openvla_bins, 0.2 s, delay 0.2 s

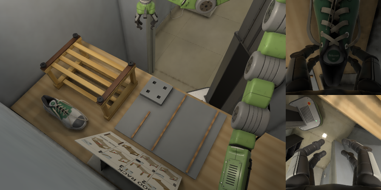R 20 -386 1124, 4 49 87, -100 0 5, 44, tips 18 -30 147, 18 30 147, -18 30 147, -18 -29 146. L 262 485 831, 5 49 87, -61 71 -36, 72, tips 19 47 147, 18 -41 147, -18 -43 147, -18 44 147. Base. Camera 1024, -4 -49 -87

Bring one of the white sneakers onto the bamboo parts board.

128 128 128 128 128 128 88 128 128 128 128 128 128 128 128 128 128 128 128 128 124 121 128 128 128 113 128 128 128 128 128 128 128 128 128 128 128 128 128 128 128
